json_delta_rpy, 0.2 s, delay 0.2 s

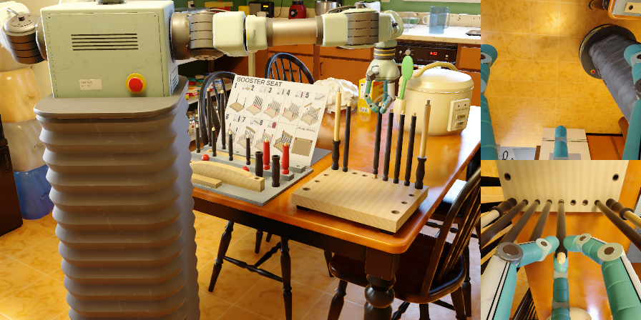R 277 -713 281, -1 -1 -100, 90 43 -1, 8, tips 0 -11 146, 10 6 146, -11 6 146. L 511 253 465, 0 0 -100, 0 -100 0, 142, tips 0 82 147, 71 -41 147, -71 -41 147. Base. Camera -1241 -329 712, 93 2 -36, 2 -100 -2

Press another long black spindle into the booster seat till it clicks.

{"right": {"position": {"x": -0.1, "y": -0.1, "z": -4.3}, "grip": 0.00}}
